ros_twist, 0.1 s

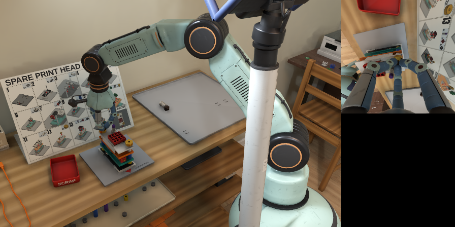R 475 302 127, 0 0 -100, 74 -68 0, 6, tips 0 -11 147, 7 7 147, -11 5 147. Base. Camera -354 725 826, 61 -54 -57, -63 -77 6

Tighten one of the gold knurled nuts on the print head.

twist: {linear: {x: 0.000, y: 0.000, z: 0.000}, angular: {x: -0.04, y: -0.05, z: 2.04}}
gripper: {position: 0.006}
thumb: {thumb_x: 0.000, thumb_y: 0.015, thumb_z: -0.002}
index: {index_x: -0.003, index_y: -0.021, index_z: 0.005}
middle: {middle_x: 0.018, middle_y: -0.005, middle_z: -0.003}
cmd_vel: {linear: {x: 0.000, y: 0.000}, angular: {z: 0.00}}
